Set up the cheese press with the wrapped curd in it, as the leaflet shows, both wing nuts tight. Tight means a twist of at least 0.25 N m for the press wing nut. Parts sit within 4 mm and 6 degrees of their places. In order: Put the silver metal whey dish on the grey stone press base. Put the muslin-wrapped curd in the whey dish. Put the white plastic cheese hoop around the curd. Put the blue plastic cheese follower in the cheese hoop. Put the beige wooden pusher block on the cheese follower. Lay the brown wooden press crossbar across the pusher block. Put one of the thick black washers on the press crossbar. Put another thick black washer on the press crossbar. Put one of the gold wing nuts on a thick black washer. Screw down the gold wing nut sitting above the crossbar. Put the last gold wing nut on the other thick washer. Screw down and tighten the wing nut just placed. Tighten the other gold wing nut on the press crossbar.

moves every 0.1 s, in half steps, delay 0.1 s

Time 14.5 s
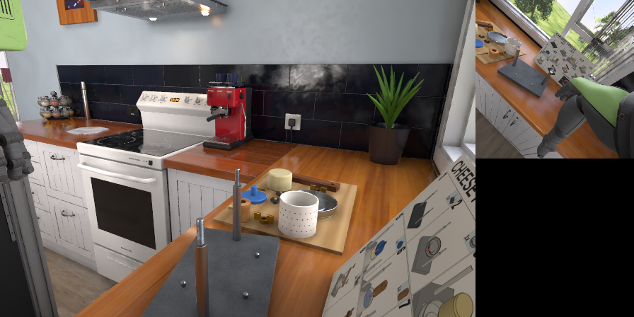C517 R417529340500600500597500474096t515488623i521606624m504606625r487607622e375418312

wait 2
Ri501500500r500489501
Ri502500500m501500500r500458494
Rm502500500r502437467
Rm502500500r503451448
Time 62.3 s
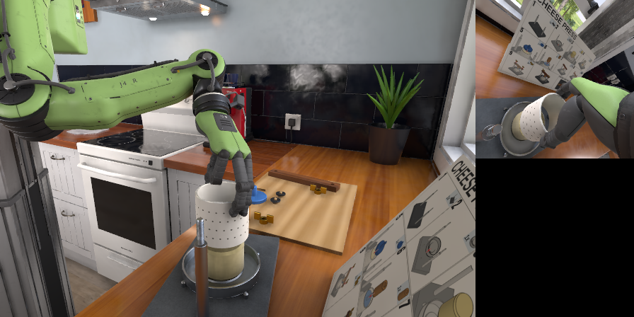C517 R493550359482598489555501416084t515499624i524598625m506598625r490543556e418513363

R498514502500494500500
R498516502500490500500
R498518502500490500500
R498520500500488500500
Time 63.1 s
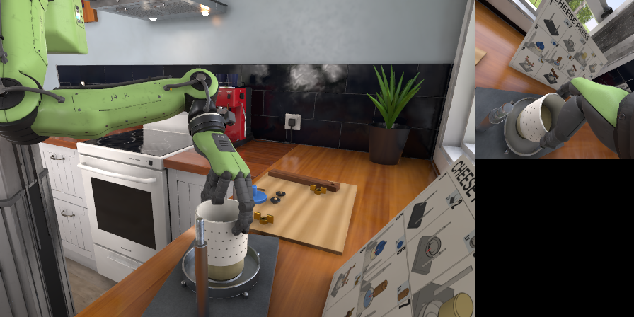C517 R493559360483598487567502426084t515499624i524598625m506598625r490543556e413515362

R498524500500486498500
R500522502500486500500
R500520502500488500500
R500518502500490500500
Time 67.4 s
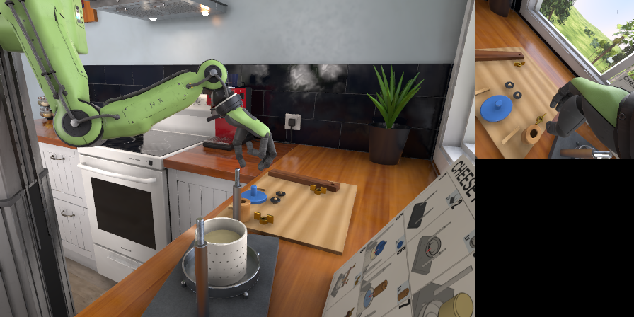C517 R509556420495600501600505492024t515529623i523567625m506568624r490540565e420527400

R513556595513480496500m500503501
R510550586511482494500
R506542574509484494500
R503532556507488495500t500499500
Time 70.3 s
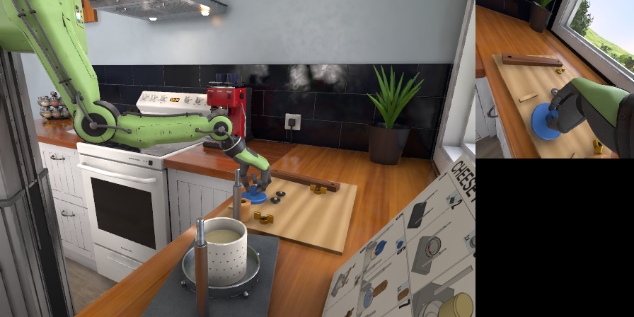C517 R512581445499599510600500510012t515532625i524559626m507558626r490540566e418528415

Rt500507498i499498499m500497498r500500499
Rt501514496i499495498m499495497r500500497
R500496500t502518494i498492497m499492496
R500480500r500500497
R500460498i498491497m500491496r500500497
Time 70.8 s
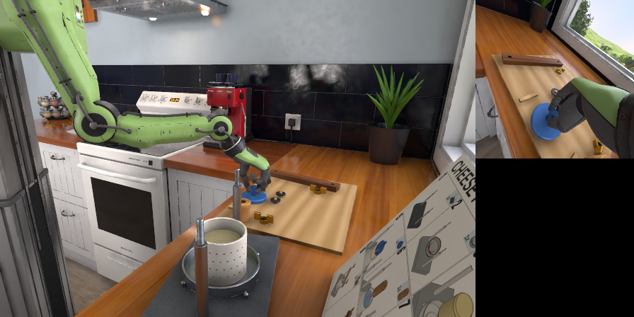C517 R512581445499599510600500510010t515534624i523560625m506558625r490540563e418528415

R502438486500508502500i499490497r500500497
R503424467503516504500r500500497
R505418444503524504500
R506416424501530504500t501516494i498491497r500501497
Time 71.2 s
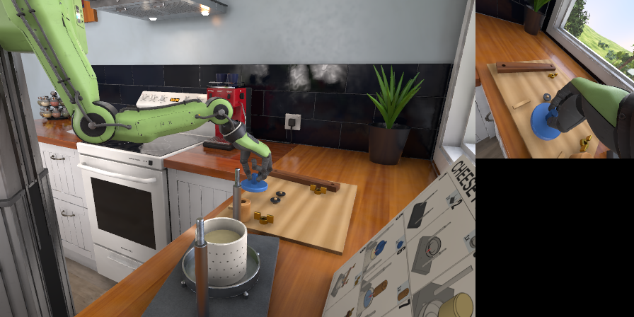C517 R513567440499599512600501502010t516534624i524559625m507558625r490540559e419528411

R506414412499534504500
R505416408497536505500
R503418404498542502500r500501499
R500420401500548500500
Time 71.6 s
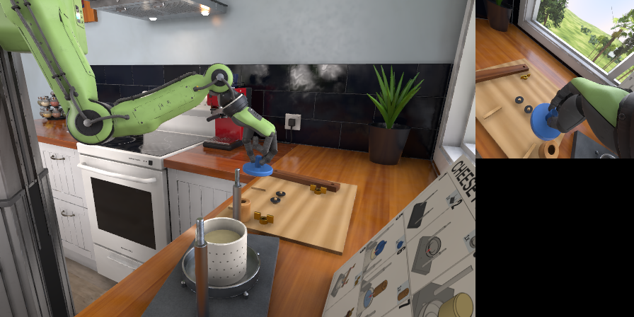C517 R514548421499599511597504475010t516534624i524559626m507557625r490541557e425525398

R497426395502554498500
R492436392502558498500r500501499
R488450387499560496500
R483466381497562496500
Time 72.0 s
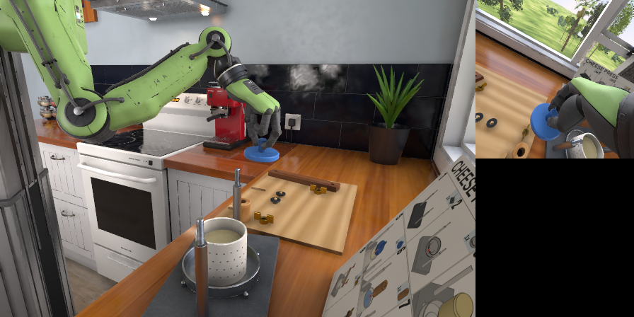C517 R513533398506599511579502438010t515534624i524559626m507557625r490543556e429518381

R472488381497564494500
R463512384497564494500
R453540398498562498500
R446560416498558502500
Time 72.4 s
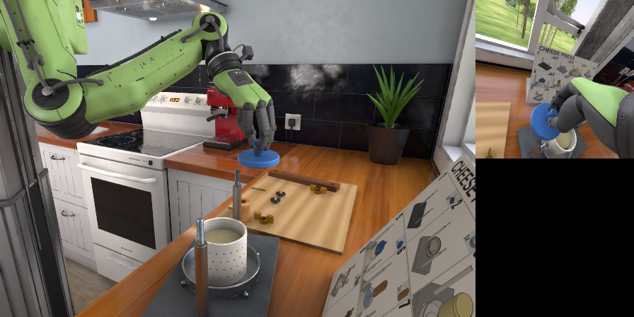C517 R507533373514599505541499409010t515534624i524559626m507557625r490543556e424513366

R447568438501550504500
R454564457501540506500
R463552474501530506500
R473540482501520504500
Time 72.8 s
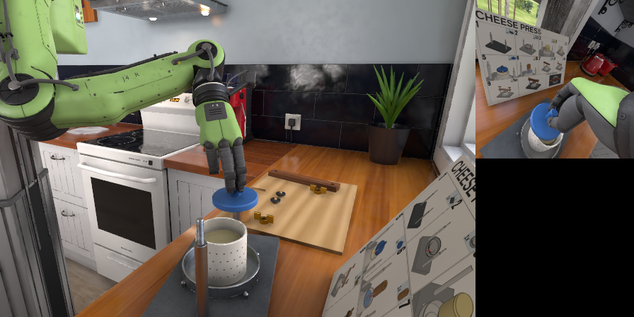C517 R496547361511599501508500400010t515534624i524559626m507557625r490543556e419514363

R484522490500510502500
hold
hold
hold
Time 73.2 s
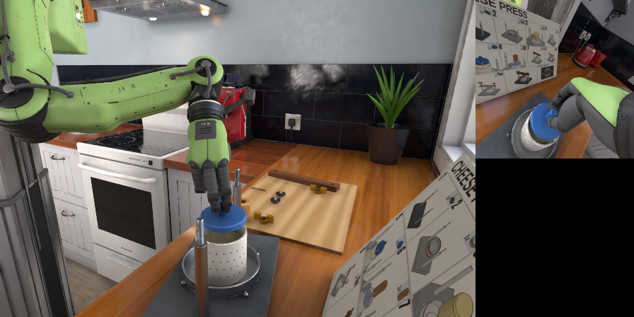C517 R493551359510599500501500400010t515534624i524559626m507557625r490543556e417514363

R500498500
hold
R500502500500496500500
R500504502498490500500
R498504502498484500500
R498504500496482501500
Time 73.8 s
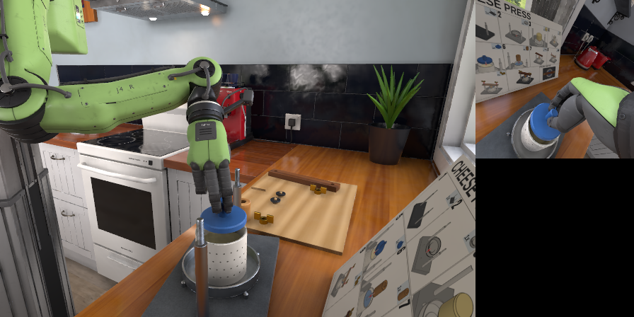C517 R493552359510600500508499400010t515534624i524559626m507557625r490543556e416514362

R498504500496480501500
R498506502496480501500
R500506502498480500500
R500506502498482500500
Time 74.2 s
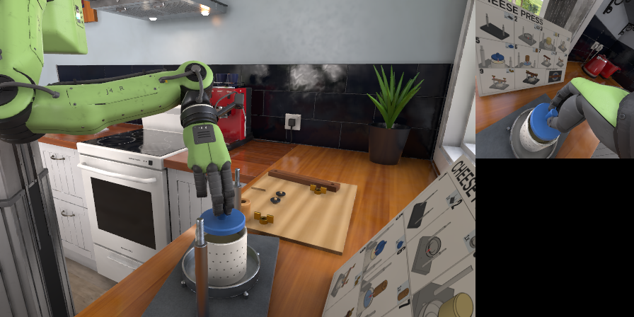C517 R493553359509600499522497403010t515534624i524559626m507557625r490543556e412513360

R498508502498484498500
R496510501498486498500
R496512501500490500500
R500514502500492500500
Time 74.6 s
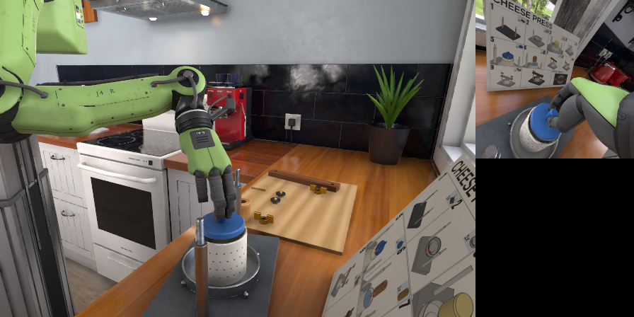C517 R493555359510599499532495405010t515534624i524559626m507557625r490543556e409513358

R500516502500490500500
R500516500500490500500
R500516500500492500500
R500514500500492500500
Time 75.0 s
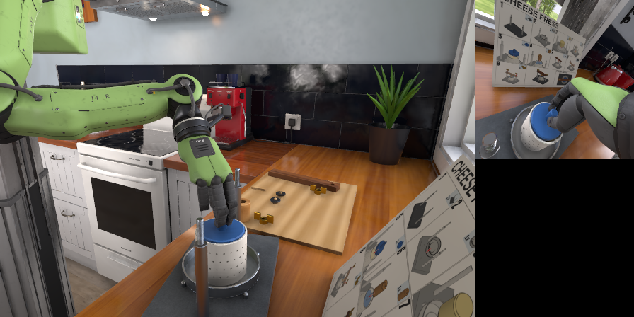C517 R493559359510599499539496408010t515534624i524559626m507557625r490543556e407513358

R498512500500492500500
R500510500500494500500
hold
hold
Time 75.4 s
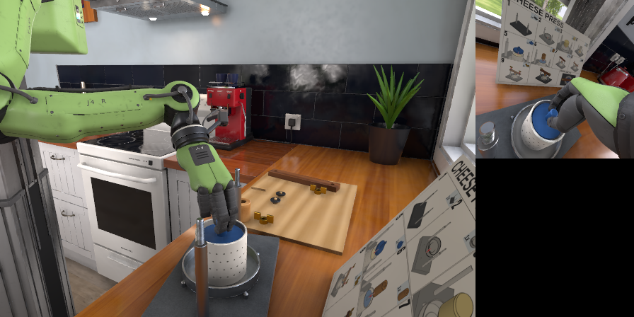C517 R493561359510600500543496410010t515534624i524559626m507557625r490543556e406513358

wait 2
Rt500512496i499493497m499494497
Rt500504499i500497499m500498499
Rt500499500i500501500m500501500
R500498502t500498500i500502500m500502500
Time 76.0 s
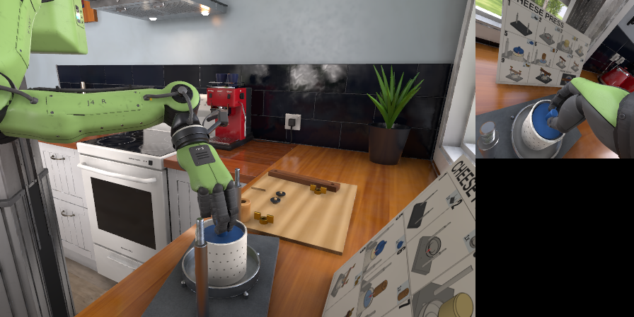C517 R493561359510599500543496410011t515533624i524559625m506558625r490543556e406513358

Rt500497500i499504500m500503500
R498494500500502500500t500496500i500504500m500504500
R498482500500510500500t500489500i500511500m500513500r500498504
R500470502500516500500t500482500i500518500m500520500r500499505
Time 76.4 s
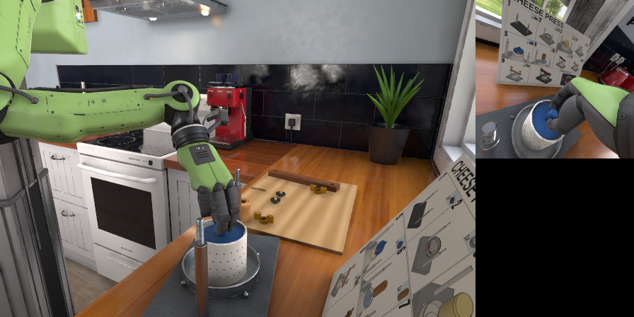C517 R493560359510600500541495409020t515529624i524564625m506563625r490543556e407513358

R506454511496506503500t500482500i500519500m500520500r500499505
R512442522495490507500t500488500r500499506
R516440538491468510500r500499505
R521444553489448508500m500502500
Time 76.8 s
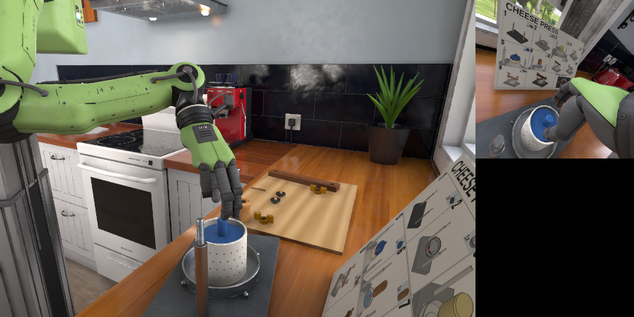C517 R494550362507600497543494410060t515510624i524585626m506584625r490541563e412513359

R528444570489438506500
R532444584490434502500r500500501
R529462592490434502500
R526490597490434504500
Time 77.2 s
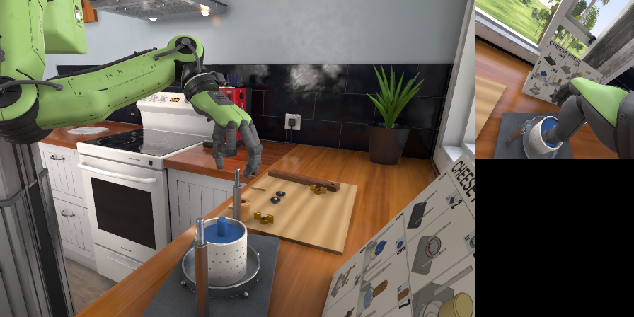C517 R500538378507599491579489440062t515508624i524585625m506585625r490540566e415516365

R520530596491436508500
R513564593491438510500
R506586586490442512500
R501594579490446512500
